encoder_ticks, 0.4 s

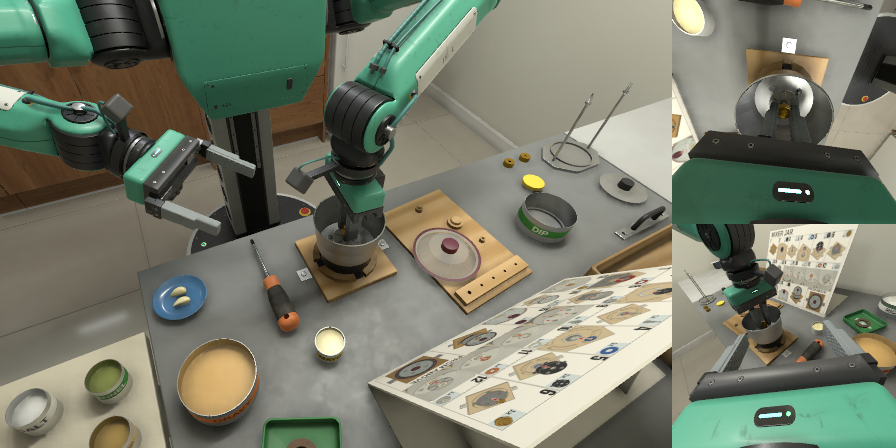R joints 127 72 -136 139 2 -13 -90, 507 -168 183, 63 73 -26, 76 -65 0, 110. L joints 120 11 -122 96 119 -65 155, 559 1 89, 0 0 -100, -100 7 0, 17. Torso joints 542. Base. Camera 906 -230 550, -58 35 -74, 46 89 6
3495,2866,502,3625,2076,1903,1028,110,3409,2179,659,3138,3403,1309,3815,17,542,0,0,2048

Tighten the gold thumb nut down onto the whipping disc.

3496,2867,502,3625,2077,1904,1028,110,3355,2209,730,3138,3337,1255,3271,0,541,0,0,2048
